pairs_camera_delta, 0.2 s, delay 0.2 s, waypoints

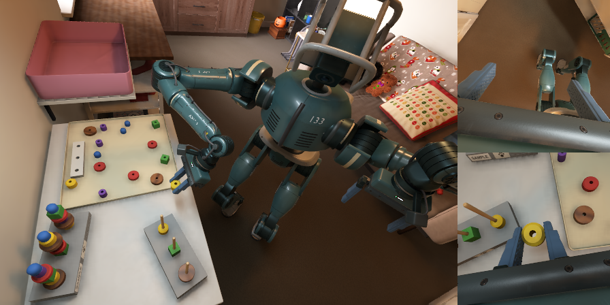R -171 106 718, -72 60 35, -37 -76 54, 31. L 352 150 561, -17 63 76, -80 -54 27, 110. Base. Camera 778, 17 -63 -76

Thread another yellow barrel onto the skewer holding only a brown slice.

R: position x=+43 y=+61 z=-68 rotation rx=+0.9 ry=-3.7 rz=-4.7 grip=-30 | L: position x=+0 y=+0 z=+0 | base forward=+0 left=+0 turn_left=+0.0
